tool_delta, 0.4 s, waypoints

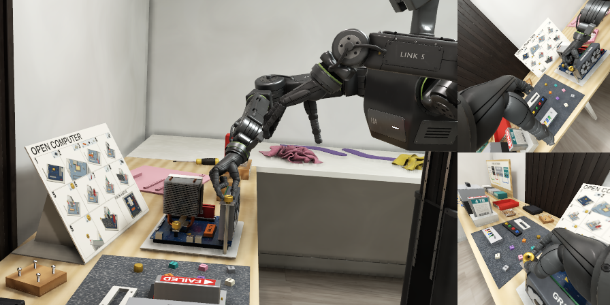R 21 355 1208, 23 82 -52, -92 0 -40, 5, tips 14 29 103, 13 54 105, 5 38 52, -9 36 47, -18 35 43. L 139 162 999, 0 100 0, 95 0 -30, 81, tips 13 10 103, 18 -89 104, 3 -90 105, -11 -90 102, -24 -88 86. Base. Camera 513, 1 20 98, 100 -6 0

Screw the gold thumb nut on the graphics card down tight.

R501500500500500500502t500499500i501502500m500500500r500499500l500500500 L499500500500500500500 B500500500
